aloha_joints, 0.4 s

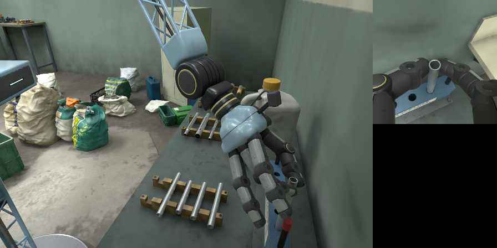R joints -30 55 -37 107 -124 18 -94, 863 -139 1052, 61 -56 -56, -66 -75 4, 8, tips 0 -18 175, 30 95 176, 0 13 177, -30 94 176. Torso joints 654. Camera 677 -473 1364, -3 87 -49, 100 3 0
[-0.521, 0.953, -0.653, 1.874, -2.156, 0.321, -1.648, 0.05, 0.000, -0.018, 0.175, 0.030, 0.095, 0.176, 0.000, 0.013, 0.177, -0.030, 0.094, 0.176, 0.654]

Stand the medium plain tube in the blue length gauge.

[-0.504, 0.974, -0.628, 1.866, -2.171, 0.342, -1.626, 0.00, 0.000, 0.009, 0.161, 0.030, 0.095, 0.176, 0.000, -0.024, 0.154, -0.030, 0.094, 0.176, 0.654]
